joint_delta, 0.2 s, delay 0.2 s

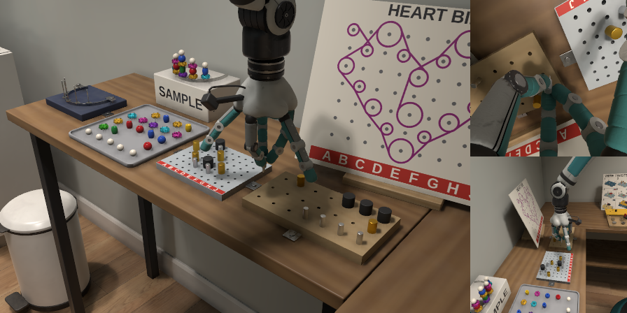R joints 6 49 92 0 39 -16, 635 -65 881, 0 0 -100, 99 17 0, 5, tips 0 -11 146, 103 -34 137, 7 8 147, -6 9 148, -106 -34 135. Torso joints 756. Base. Camera 53 -538 1280, 64 60 -47, 68 -73 -1

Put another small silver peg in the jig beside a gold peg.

R424537438503525574495t500503499i498501501m498497498r503497498l505501503 B500500500
